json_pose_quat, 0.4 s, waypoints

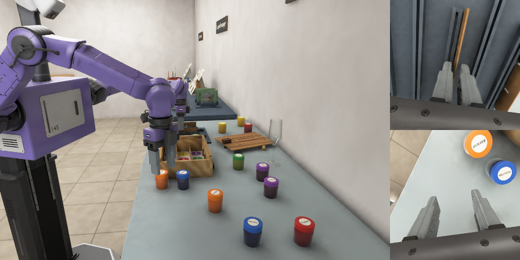R 581 -140 109, 0 0 -100, 40 92 0, 51. L 431 459 40, 0 0 -100, -37 93 0, 14. Base. Camera 857 -769 434, -26 92 -30, 96 27 -1
{"right": {"position": [0.581, -0.140, 0.109], "rotation": [0.002, 0.206, 0.979, -0.001], "gripper": 0.051}, "left": {"position": [0.431, 0.459, 0.040], "rotation": [0.002, 0.187, -0.982, 0.001], "gripper": 0.014}, "base": [0.000, 0.000, 0.000]}

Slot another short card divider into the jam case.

{"right": {"position": [0.581, -0.140, 0.108]}, "left": {"position": [0.431, 0.460, 0.033], "rotation": [0.000, 0.187, -0.982, 0.001], "gripper": 0.000}}
